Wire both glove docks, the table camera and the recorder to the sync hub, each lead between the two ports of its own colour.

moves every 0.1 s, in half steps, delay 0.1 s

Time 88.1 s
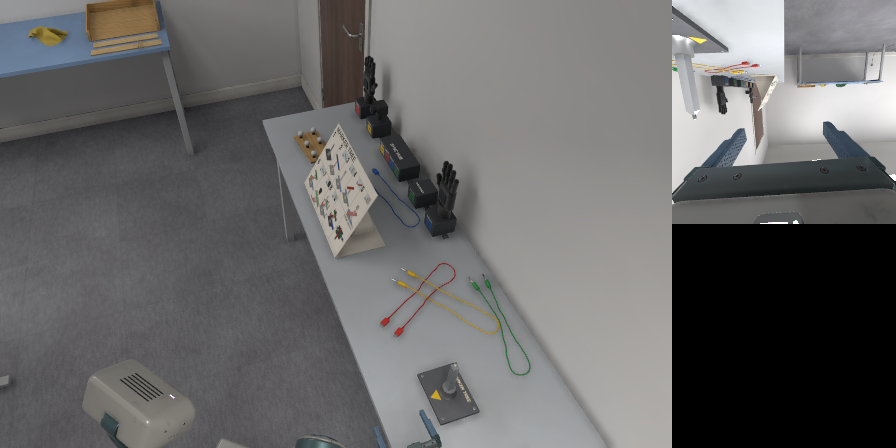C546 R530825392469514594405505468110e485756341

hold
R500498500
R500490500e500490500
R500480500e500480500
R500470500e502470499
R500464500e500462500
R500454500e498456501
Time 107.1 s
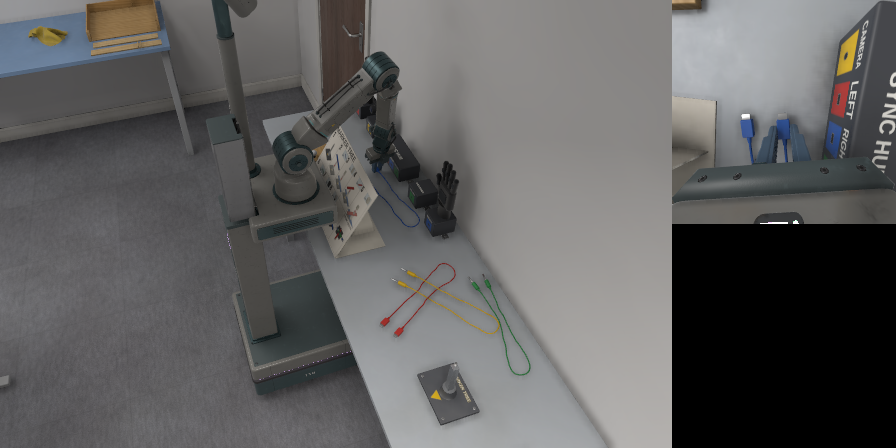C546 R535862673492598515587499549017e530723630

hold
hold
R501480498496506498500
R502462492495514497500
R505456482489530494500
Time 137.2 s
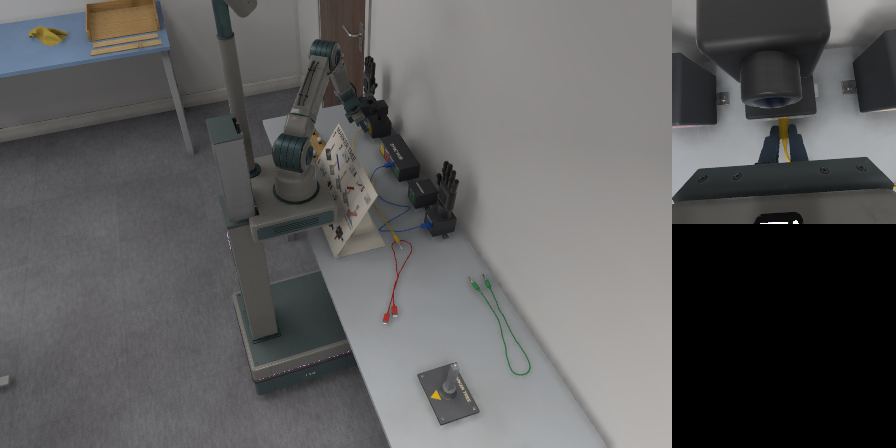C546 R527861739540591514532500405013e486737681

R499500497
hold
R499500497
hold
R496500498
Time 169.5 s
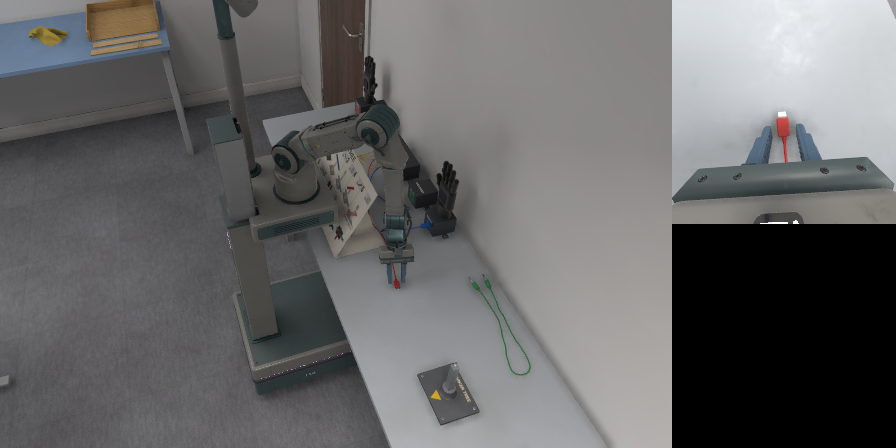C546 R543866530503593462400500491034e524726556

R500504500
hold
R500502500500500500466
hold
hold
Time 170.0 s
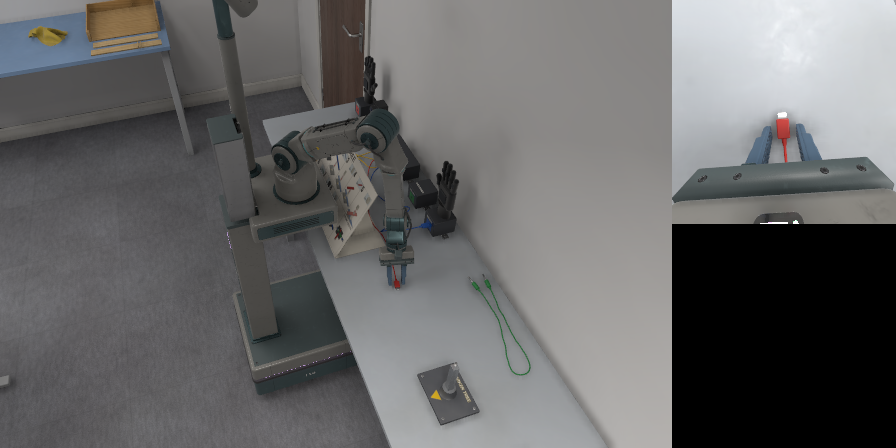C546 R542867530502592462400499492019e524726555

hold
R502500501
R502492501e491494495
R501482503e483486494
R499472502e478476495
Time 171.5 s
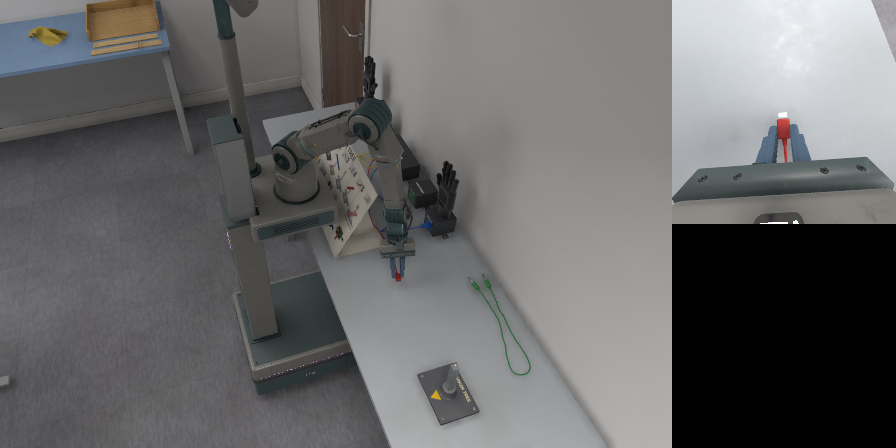C546 R543855531504593463401499486017e515714560

R527402505507456504500e420434515
R528400510507450504500e406442494
R530398520507446504500e400450489
R534398534507442504500
R532402550507440504500
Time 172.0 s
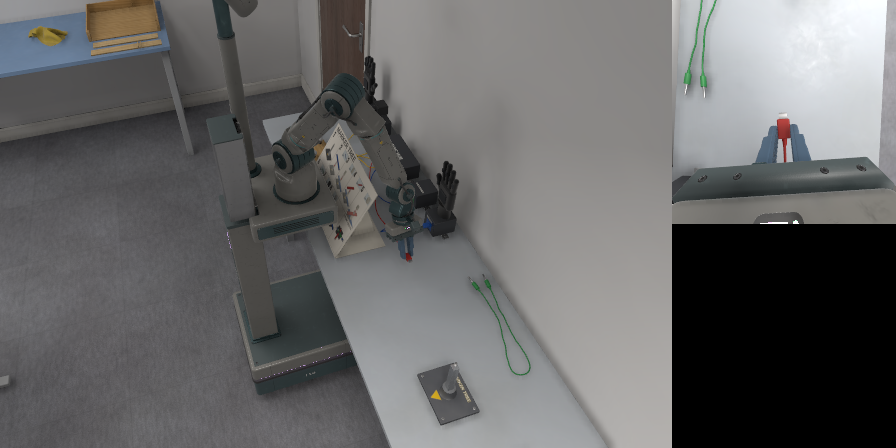C546 R551829534515595473415498447017e492699562

R532410564506440501500
R529422580505444498500
R524432593505448498500
R519446602505454498500e465484520
R517458608505460498500e477488519
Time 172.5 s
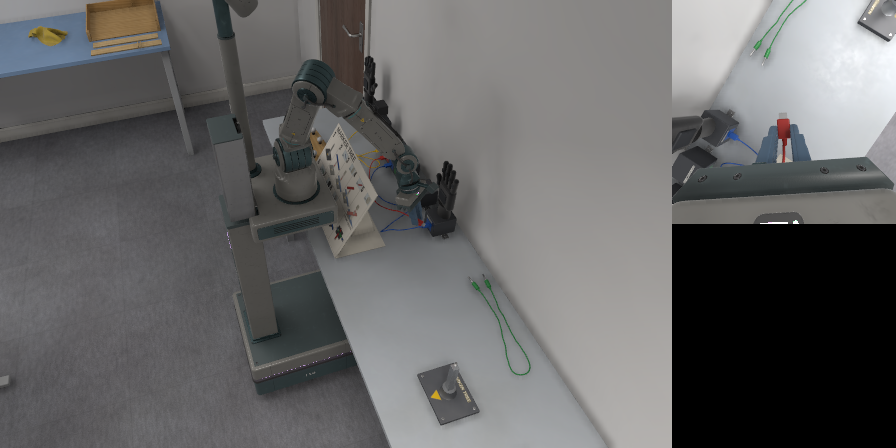C546 R558808553524596487450501413017e478692567

R512468612505466498500e486490522
R508476615503470499500e493490526
R505482617503472499500
R505486617505476498500
R505490617505478498500
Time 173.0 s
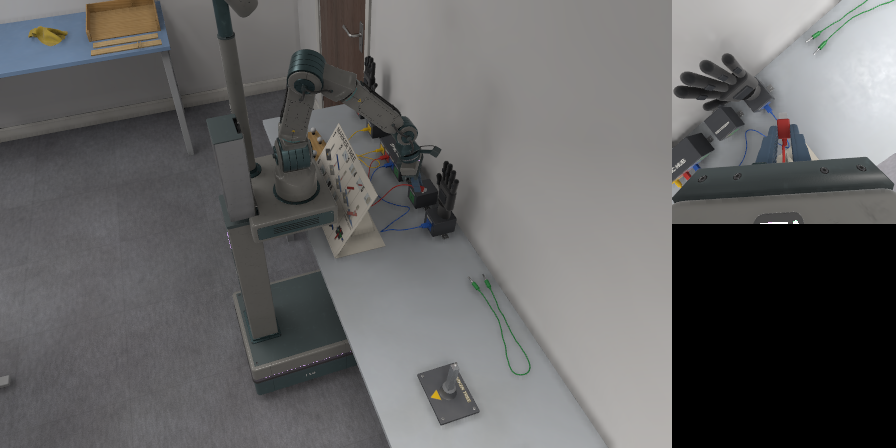C546 R561801583528596498477504403017e476690575

R503494616505480498500
R500496617504482500500
R499498616504482500500e526500520
R499500616504484497500e531502518
R498502614504484497500
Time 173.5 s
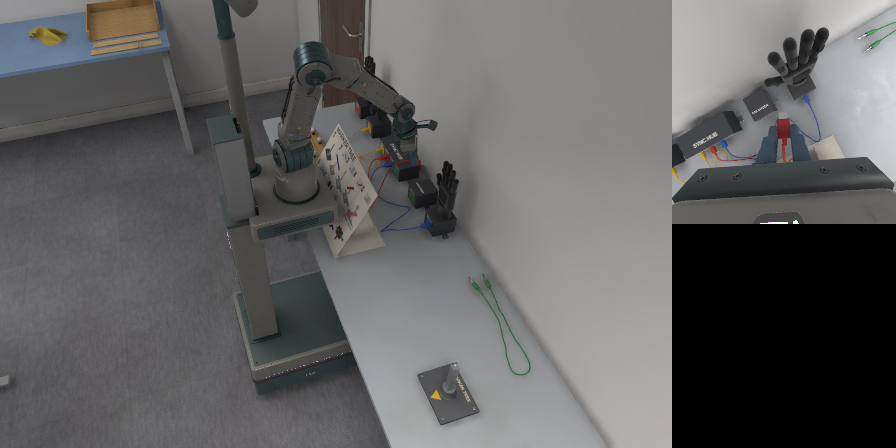C546 R561799613528596506494508400017e482689581

R497504615505486498500
R497504615504486500500
R495504614503486499500
R494506616504486497500e547514531
R492506615504488497500e551518533
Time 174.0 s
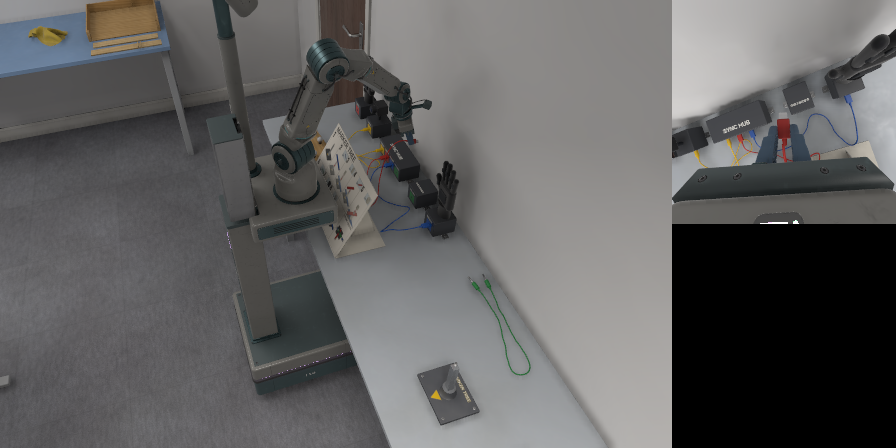C546 R560800643529595512507510401017e493692589

R492506615505488498500
R492506615505488498500
R491508614504488497500
R489508613502488496500e548524556
R487508613502488496500
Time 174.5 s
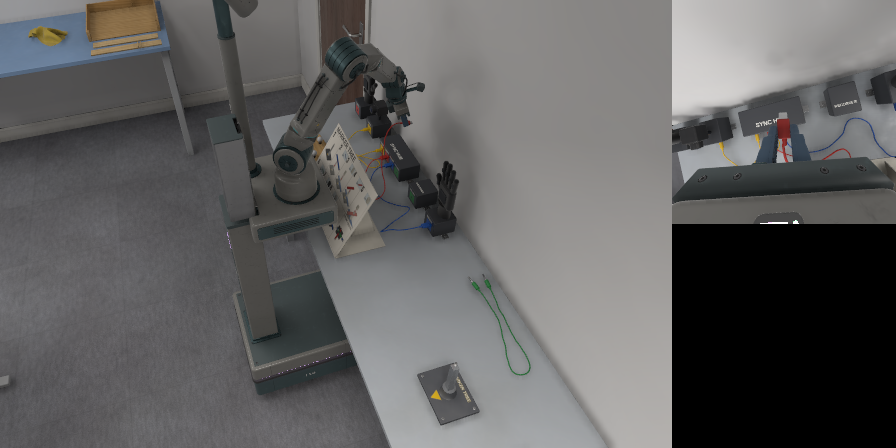C546 R559802673529594518518513403017e506697602

R487508613504488497500
R484508613504488497500
R483508612503488495500e533534567
R481508612501486494500
R477506610501486494500
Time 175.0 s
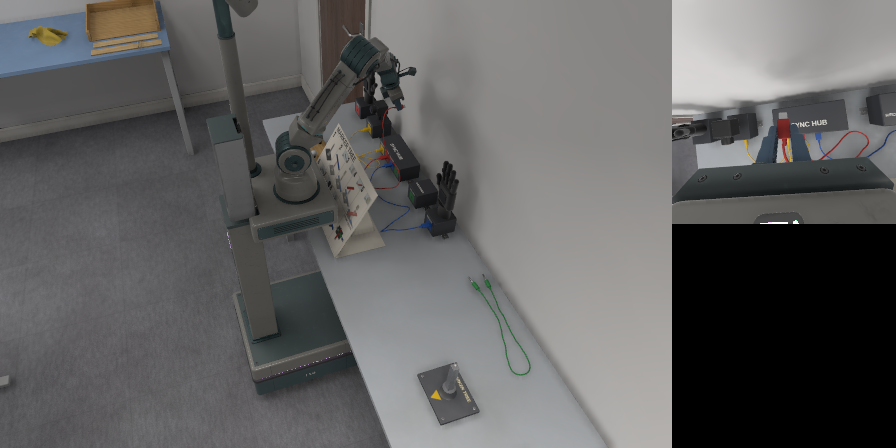C546 R555805703530593523529514405017e516706619

R473504610501484494500
R466504609498482490500
R459504605497482487500e496534577
R446504596495480484500e486528576
R434506585493480483500e473522574
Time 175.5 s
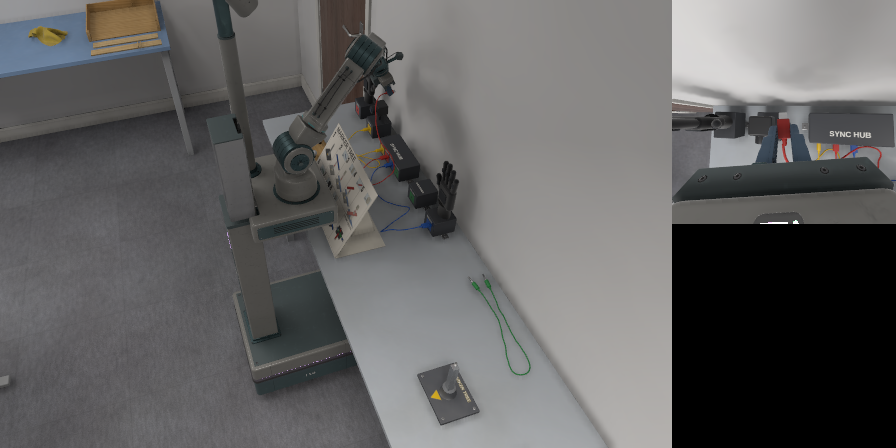C546 R546806731534590526544509411017e516714640

R420518567490484484500e464520574
R412534549488490485500
R419554539488500492500
R432572539493510501500
R448590540496516507500
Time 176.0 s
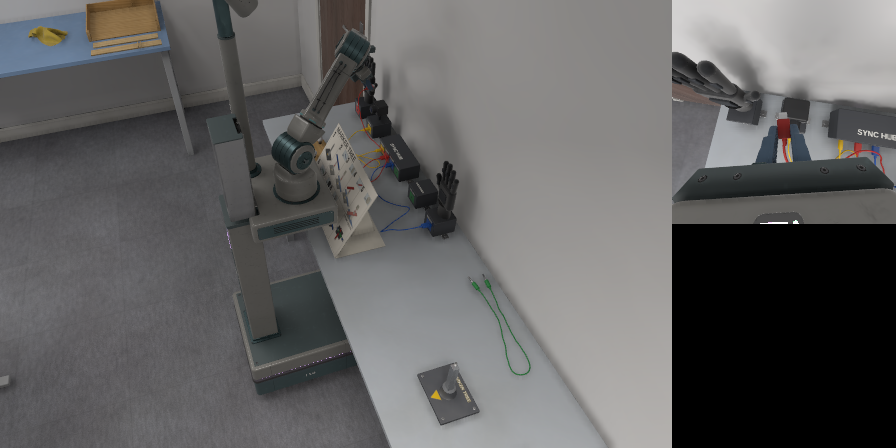C546 R526815747542588521552496415017e507722659

R458598542500520509500e493576571
R465600541500522509500e496586565
R474600538501522512500
R481594533502518510500
R487580525501514507500
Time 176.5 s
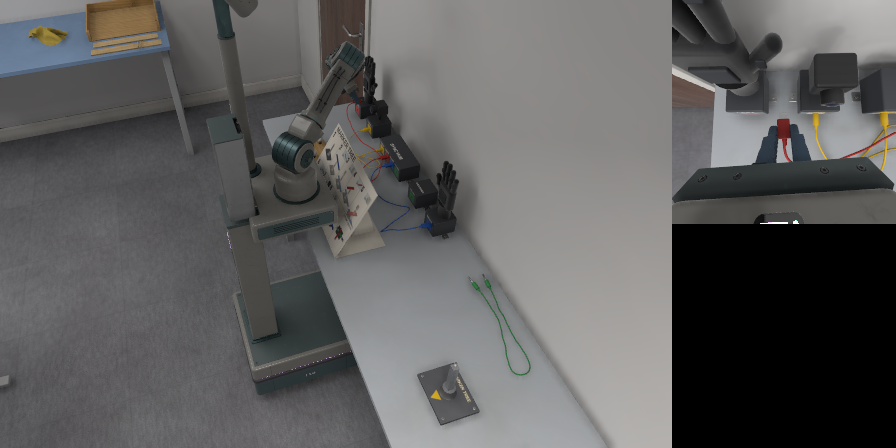C546 R517840757537592513536499407017e505744676

R490558515503510504500
R495538509501506503500
R500518504
hold
hold
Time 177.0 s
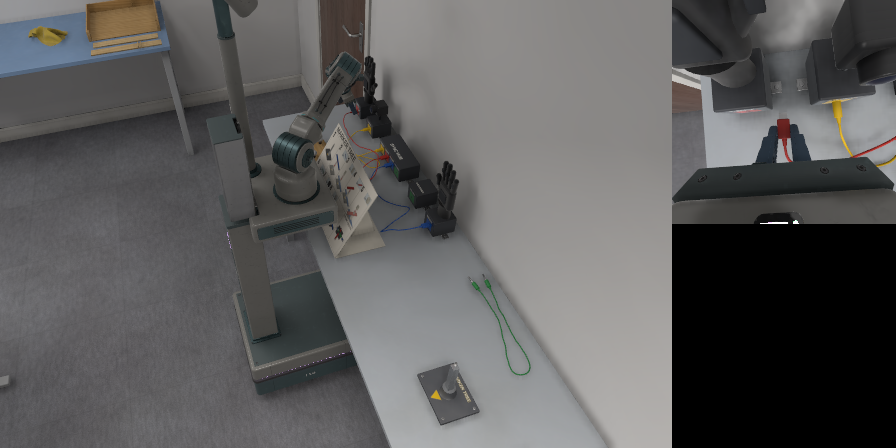C546 R515852761535593511530500404017e503751680

hold
hold
R495508513
R492518529
R487526543500498500500
R488528545
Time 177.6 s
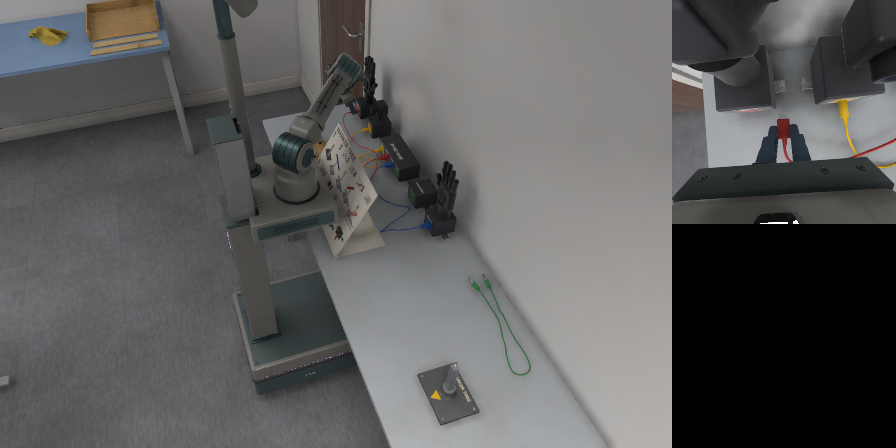C546 R514854765535593511530500405017e500757683

R486528545503498499500
R490526542
R501518530
R509508518
R517502511
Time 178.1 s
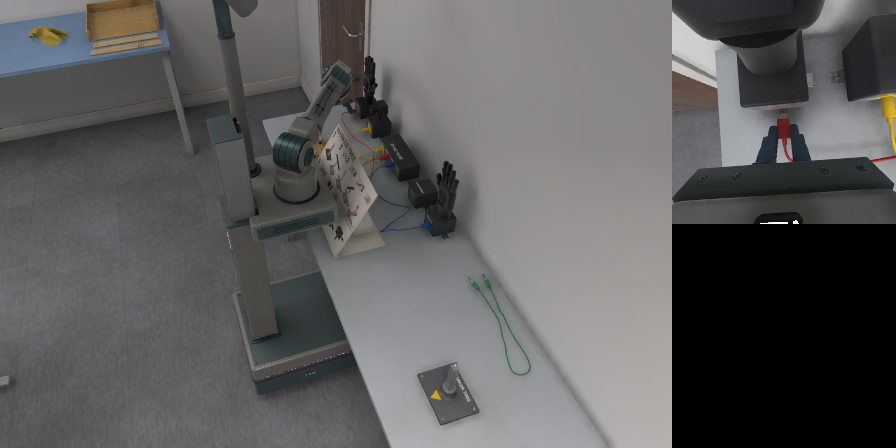C546 R512860775536593512531500405017e495769688

R519502507
R521500507501500498500
R528500508503498495500
R533500506501500494500
R537500508502500492500
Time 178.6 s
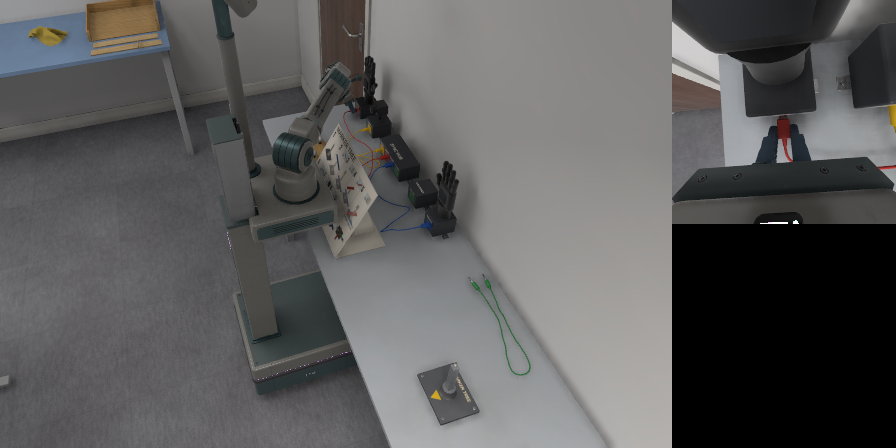C546 R514861777536593513532501405017e494772689

R537500508
R527500505
R518500500504502497500
R508500497502502501500e513498496
R503500495
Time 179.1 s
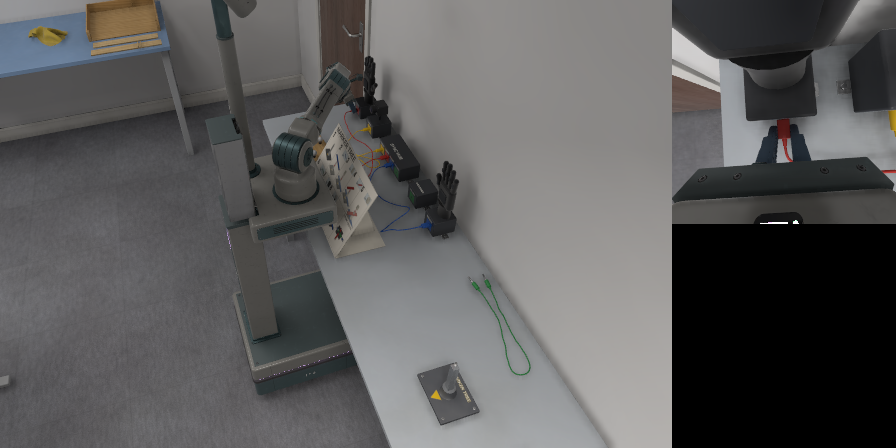C546 R515861777536592513532501405017e495772688

R498500495499502502500
R497500492
R496500494
hold
R496500494
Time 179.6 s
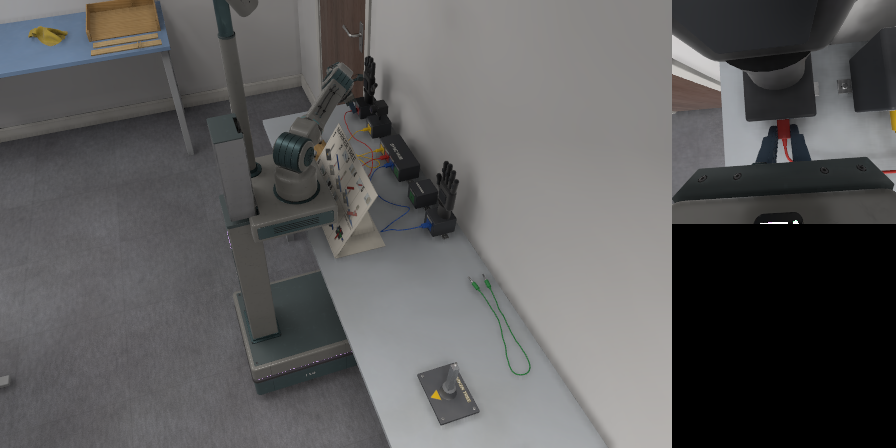C546 R515861777535593513532502405017e496771688

R501498498500500500500 B500500500
hold
R501498498
hold
R501498498500500500517
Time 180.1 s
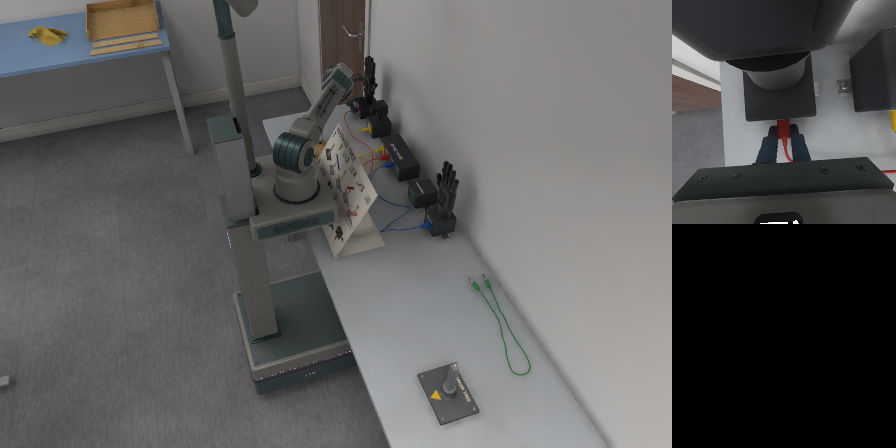C546 R515861777535593513532502405017e496771688

hold
hold
hold
hold
R496484495498502499500
R492462489
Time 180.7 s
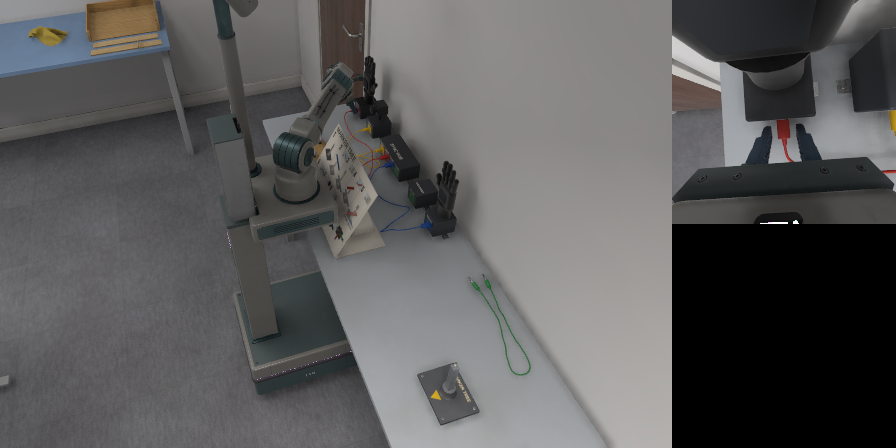C546 R515859776535593513532501405034e496770688

R499444463497500501500
R510438431497498501500
R522446399497496501500e560386436
R525458380497494501500e561392425
R530472371495494502500e554404420
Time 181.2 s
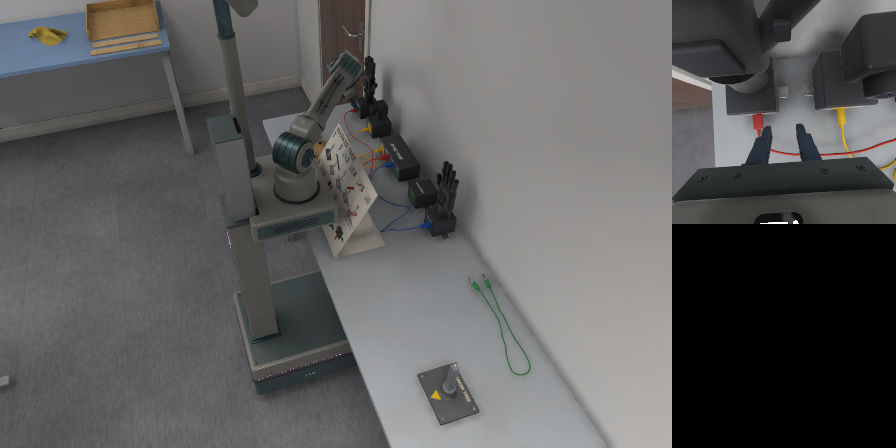C546 R518846757535593512534499406034e507746676

R533478369495494502500e543412421
R533482369495494502500e535418419
R536482368495494502500e528426418
R538486369495496502500e524434418
R540488370495496502500e517440419
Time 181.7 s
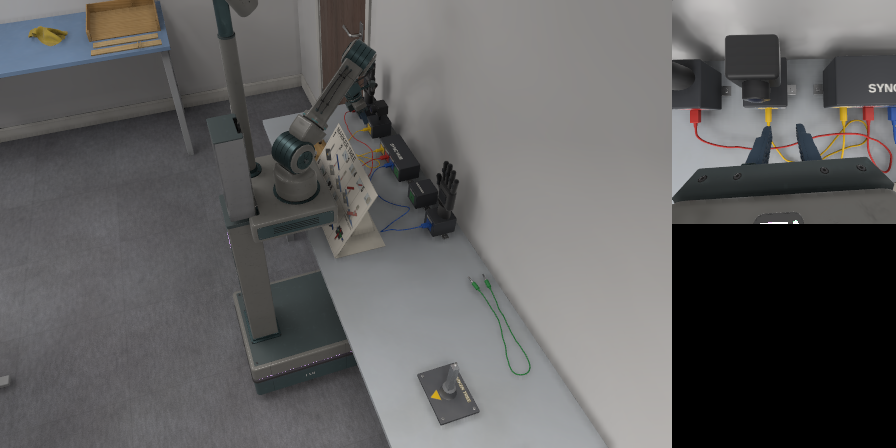C546 R527841723533594510539496408034e515725655

R542492369495494502500e514446420
R546494371495494502500e511452420
R549498373493494501500e510458424
R551500373494492499500e506466427
R553504374493490501500e507470429
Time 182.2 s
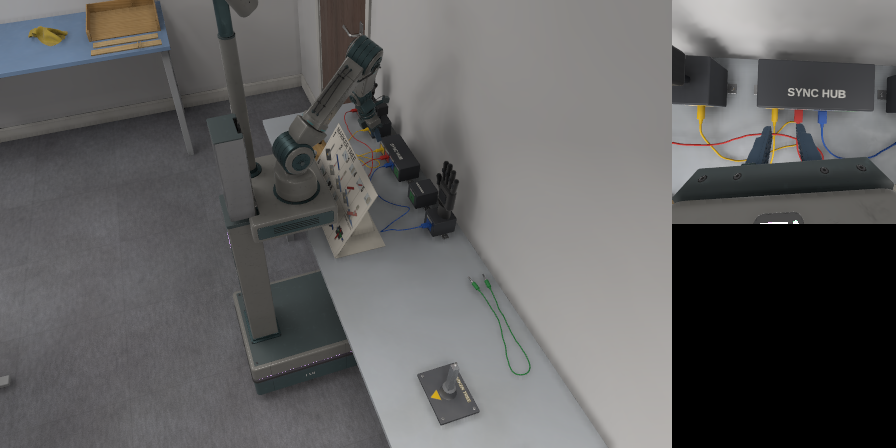C546 R539840689532595508544492411034e518713634

R555506375491490500500e508478432
R555508375488488501500e510484436
R551512373487486503500
R548512372485482503500
R542514369482476504496
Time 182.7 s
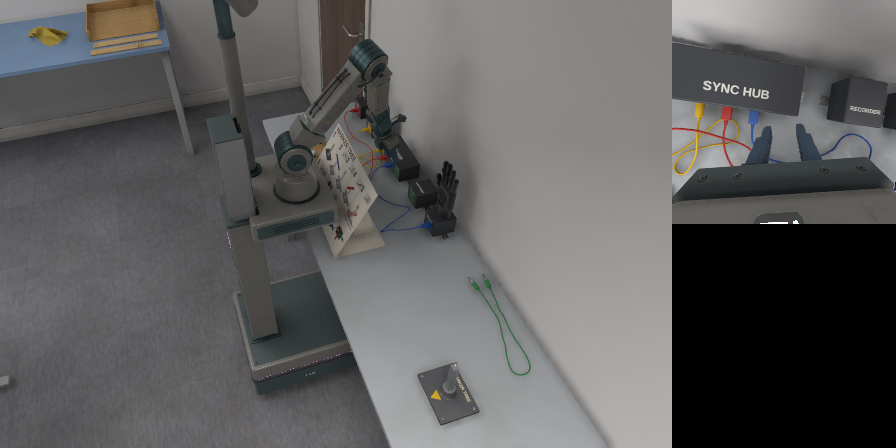C546 R552842656529596502555485418034e520708617

R533510366481472506500
R525508364480470508500
R518506363478468511500
R512504362478466513500
R510502361479462514500e498500420
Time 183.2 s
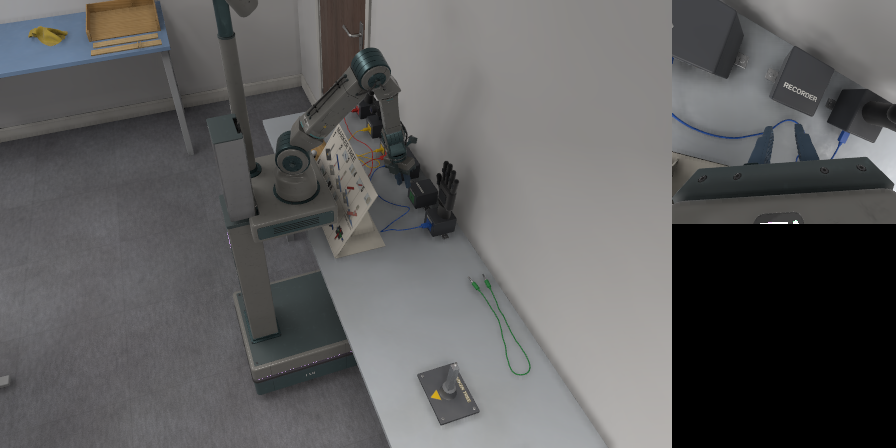C546 R558844621521597491577478440030e521707600

R508502361481460515500e495504412
R512500362483460516500e494506411
R514500363486460515500e490510410
R519500366488458514500e486516405
R526500365490458515500e484522400
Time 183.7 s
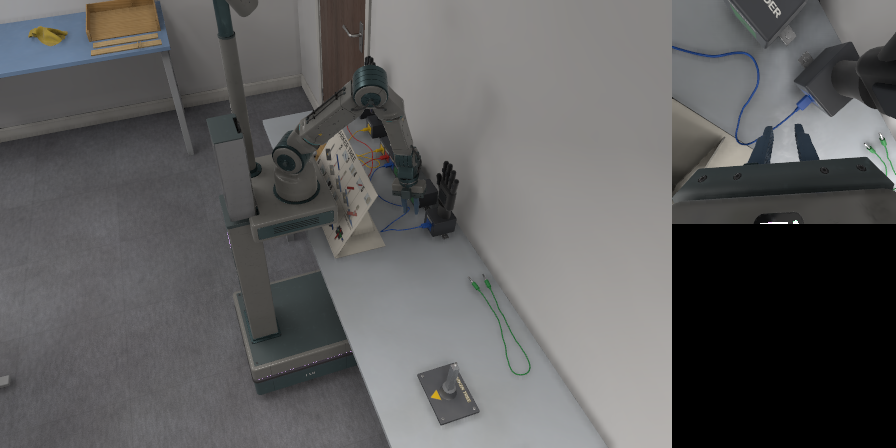C546 R561845585512598484595484474030e518709576

R537502371495460513500
R547502373501462512500
R557504381507462508500
R567506386509464505500
R577508393513466502500
